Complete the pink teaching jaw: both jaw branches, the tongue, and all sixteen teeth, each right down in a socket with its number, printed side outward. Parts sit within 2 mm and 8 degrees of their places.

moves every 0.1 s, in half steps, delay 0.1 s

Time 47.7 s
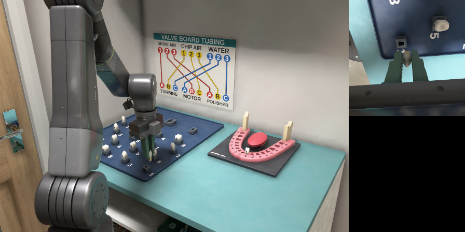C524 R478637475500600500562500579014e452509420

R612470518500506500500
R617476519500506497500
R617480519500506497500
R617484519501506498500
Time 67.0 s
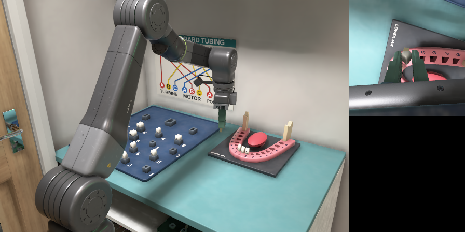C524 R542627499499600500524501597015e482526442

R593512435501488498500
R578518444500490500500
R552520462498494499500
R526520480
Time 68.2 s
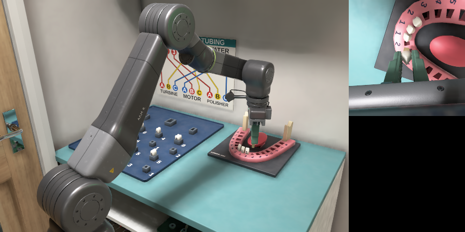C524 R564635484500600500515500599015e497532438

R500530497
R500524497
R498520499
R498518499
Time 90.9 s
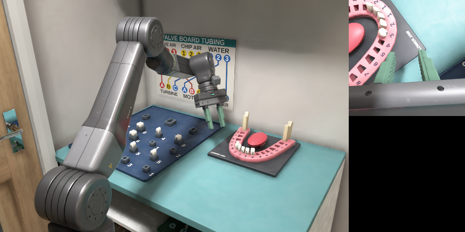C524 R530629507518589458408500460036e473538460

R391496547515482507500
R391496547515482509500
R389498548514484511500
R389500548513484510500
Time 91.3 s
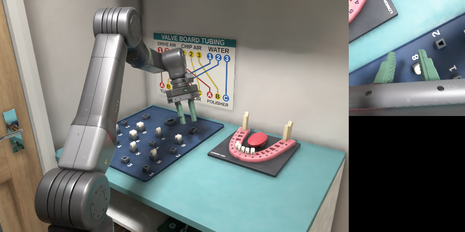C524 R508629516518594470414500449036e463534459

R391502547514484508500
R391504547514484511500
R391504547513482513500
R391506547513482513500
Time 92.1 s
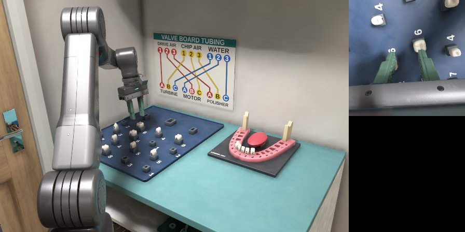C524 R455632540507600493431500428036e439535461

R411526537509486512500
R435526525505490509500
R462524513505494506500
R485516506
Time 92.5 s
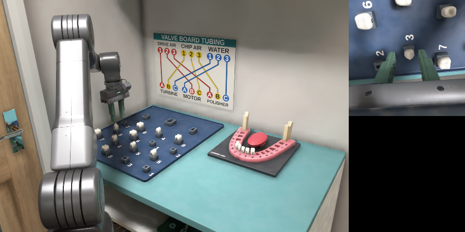C524 R438638547501600499438499421036e433539465

R496506499
hold
hold
hold
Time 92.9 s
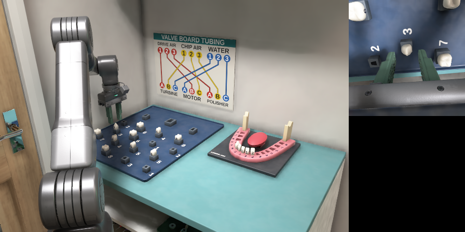C524 R436640548500600500439500421036e433539465

hold
hold
R502498497
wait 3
R500508497
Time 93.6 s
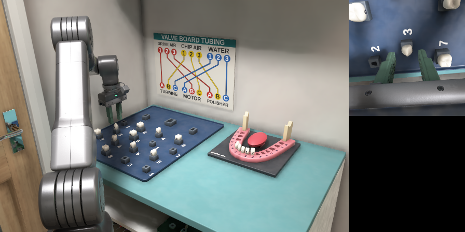C524 R437640548500600500439500421036e433539465

R501522496
R501528496
R501526498
R501522498
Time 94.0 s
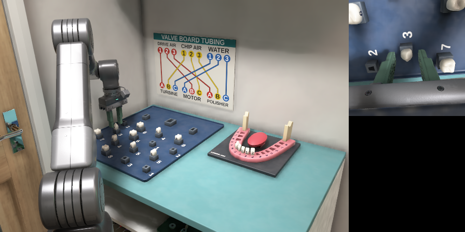C524 R437646548500600500439500421036e433542467

R500516497500500500464
R500506497
hold
hold
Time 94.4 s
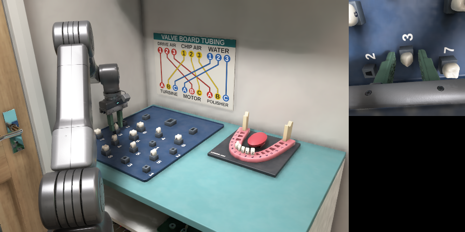C524 R437648548500600500439500421036e433543468

hold
hold
R500496497
R500490497
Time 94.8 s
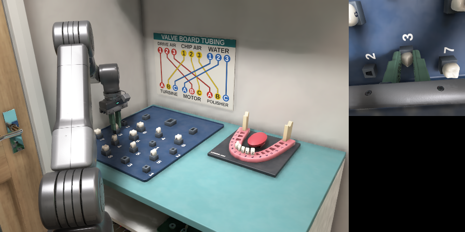C524 R437648548500600500439500421018e433543468

R501482498
R501472498
R505464494
R525458484500494500500
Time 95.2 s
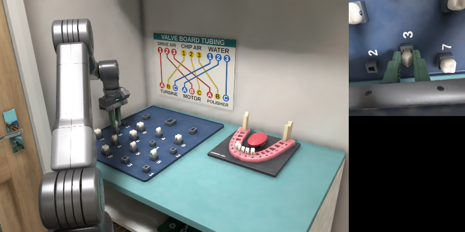C524 R437644548500600500439500421018e433541467

R554456473500490500500
R582462460500486500500
R600468449500482500500
R611472444500480500500
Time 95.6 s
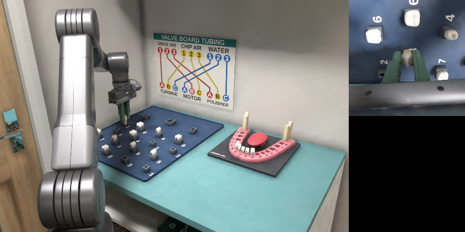C524 R454634540500600500448500415018e442532459

R611476444500478500500
R611480444498478499500
R612484443498480499500
R612486443500480500500
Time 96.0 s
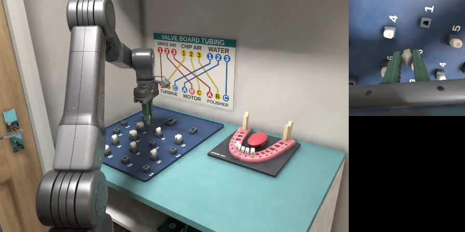C524 R479630528499600500462500407018e453526451

R611486444501480498500
R613488446500480497500
R614490444498478499500
R612490443500478500500
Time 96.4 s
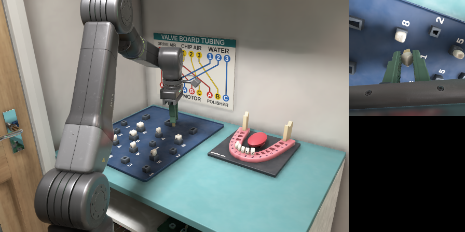C524 R501628517500600500476500403018e462524447

R611492444500480500500
R611494444498480499500
R613496446498478499500
R611498444501478498500
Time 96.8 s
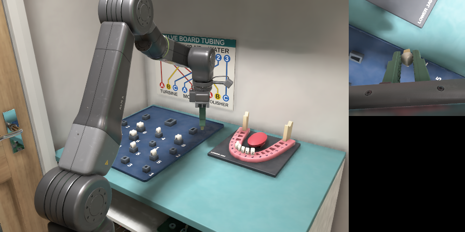C524 R526627505499600500492500400018e473524442

R611500444501480498500
R611502444498480499500
R610506446498480499500
R601512451500482500500
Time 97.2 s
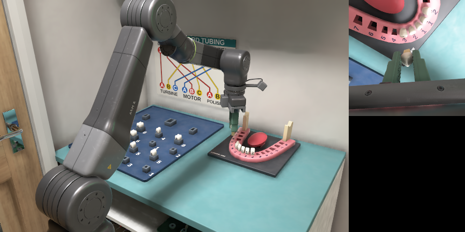C524 R551627493500600500508500400018e486527439

R585518455500484500500
R556520470500488497500
R529518485500494497500
R509510495
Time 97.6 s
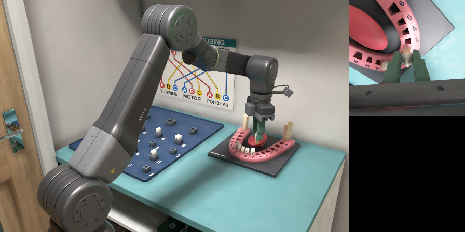C524 R568632485500600500519500402018e498533438

hold
hold
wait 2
R497500500
R494500501
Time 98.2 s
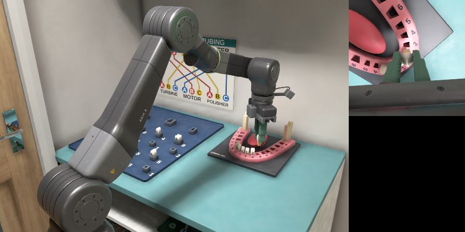C524 R568633484500600499519499402018e499533438

hold
hold
hold
R498514499
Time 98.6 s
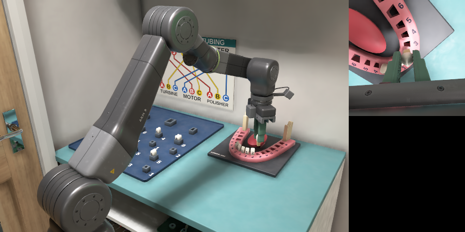C524 R568633485500600499519499402018e498533439

R498528499
R498532499
R498530499
R498524499
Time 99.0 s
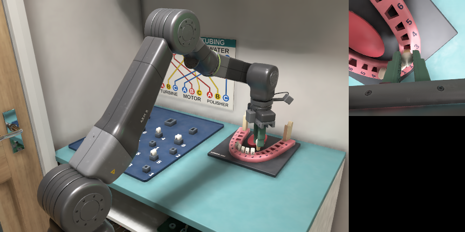C524 R568639485500600499519499402018e500536440

R498520499
R497518498
R498516499
R497512500
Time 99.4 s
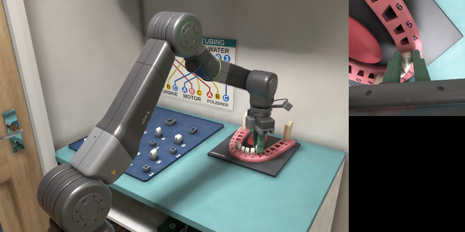C524 R568643485500600499519499402018e501537441

R497510500
hold
R496500499502500501500
hold
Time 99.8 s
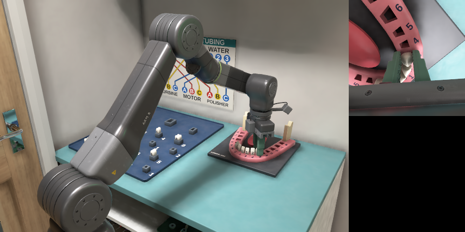C524 R568646485500600500519499402018e502538442

hold
R496498499500500500510
R496498499500500500508
hold
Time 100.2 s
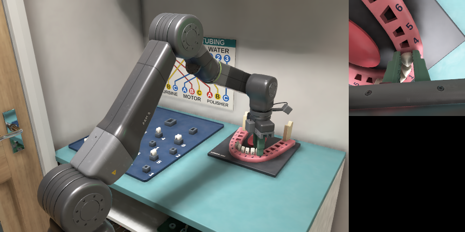C524 R568646485501600500519500402019e502538442

R498498499
R500492500
R498484499
R498472499
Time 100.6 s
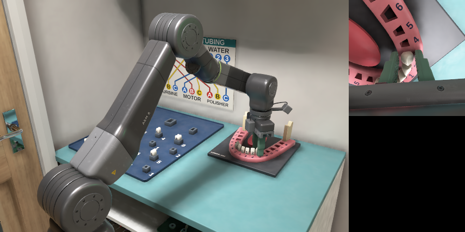C524 R568644485500600500519500402026e501537441

R498462499
R482456504500504500500
R453456512500508500500
R420460522500514500510
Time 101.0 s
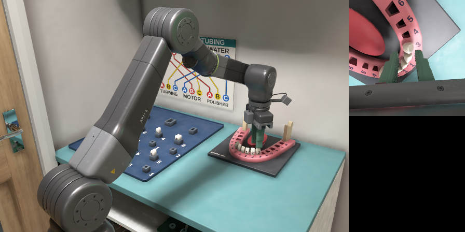C524 R565637486500600500517500402026e499534440

R396470531500520500500
R382480535500522500500
R376486536500522500500
R378488534500522500500
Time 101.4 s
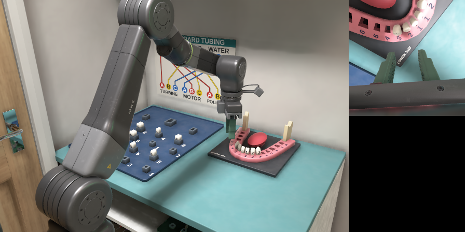C524 R542631493501600500502500400036e485526438

R378492534500524503500
R378496534500524503500
R378498534500522500500
R378498534500522500500
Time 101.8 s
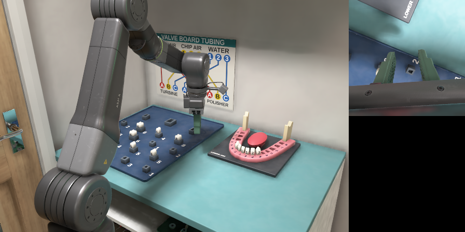C524 R511630502501600500482500402036e467519438

R378498534502524501500
R380502534502524501500
R380504534502522501500
R379506536502522501500
